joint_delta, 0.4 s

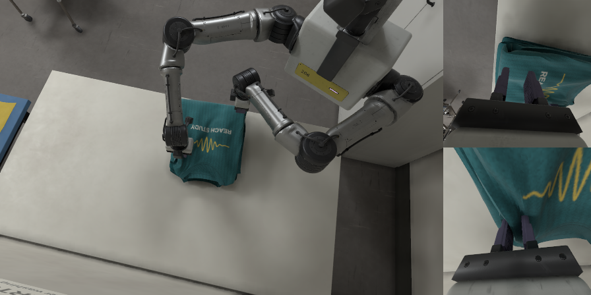R joints 101 41 -122 88 100 -66 13, 579 -280 95, -1 0 -100, -49 87 1, 19. L joints 93 -14 -95 98 92 -84 51, 303 -197 166, 0 1 -100, 88 48 0, 30. Torso joints 277. Base. Camera 787 30 1138, -29 -18 -94, -60 80 3

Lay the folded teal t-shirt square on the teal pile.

R500499500506498501508485 B500500500
